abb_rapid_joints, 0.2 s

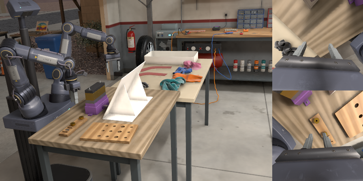R joints 14 15 33 107 -29 69 -29, 396 -176 145, 0 0 -100, 87 -48 0, 33. L joints -5 8 -22 95 -17 73 -57, 398 376 181, 0 0 -100, -71 -71 0, 74. Torso joints 509. Base. Camera 1300 -1497 723, -34 88 -33, 94 34 -6
T_ROB_R: MoveAbsJ [13.8,15.5,33.5,107.5,-29.2,69.2,-28.9], vmax, fine, tool0;
T_ROB_R: g_MoveTo 32.6;
T_ROB_L: MoveAbsJ [-5.2,7.5,-22.1,94.8,-16.9,72.8,-57.2], vmax, fine, tool0;
T_ROB_L: g_MoveTo 73.9;
Set_torso [508.8];
Set_base [0.0,0.0,0.0];

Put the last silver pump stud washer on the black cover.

T_ROB_R: MoveAbsJ [21.4,15.7,30.8,109.2,-30.9,64.1,-43.4], vmax, fine, tool0;
T_ROB_L: MoveAbsJ [-5.3,7.5,-22.0,94.9,-16.9,72.8,-57.2], vmax, fine, tool0;
Set_base [-0.1,-0.1,0.0];
